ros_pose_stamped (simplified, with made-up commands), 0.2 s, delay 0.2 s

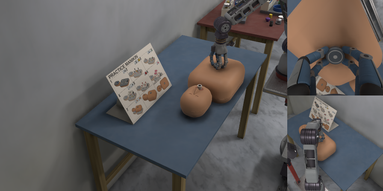R 661 354 155, 1 -1 -100, -81 59 -1, 31, tips 19 -23 146, 18 25 145, -18 24 145, -18 -23 145. Base. Camera 128 1859 1108, 47 -65 -60, -83 -55 -5
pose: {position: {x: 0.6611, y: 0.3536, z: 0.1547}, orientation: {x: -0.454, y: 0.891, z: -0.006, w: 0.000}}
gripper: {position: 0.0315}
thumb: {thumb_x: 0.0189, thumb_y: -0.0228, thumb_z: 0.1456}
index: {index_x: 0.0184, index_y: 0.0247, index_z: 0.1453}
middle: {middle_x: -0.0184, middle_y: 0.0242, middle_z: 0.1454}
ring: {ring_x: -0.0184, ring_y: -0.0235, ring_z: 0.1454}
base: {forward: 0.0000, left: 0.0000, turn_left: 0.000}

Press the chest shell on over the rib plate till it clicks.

pose: {position: {x: 0.6618, y: 0.3533, z: 0.1362}, orientation: {x: -0.454, y: 0.891, z: -0.007, w: -0.001}}
gripper: {position: 0.0160}
thumb: {thumb_x: 0.0189, thumb_y: 0.0071, thumb_z: 0.1317}
index: {index_x: 0.0214, index_y: -0.0174, index_z: 0.1236}
middle: {middle_x: -0.0184, middle_y: -0.0168, middle_z: 0.1235}
ring: {ring_x: -0.0154, ring_y: 0.0173, ring_z: 0.1228}
base: {forward: 0.0000, left: 0.0001, turn_left: 0.000}
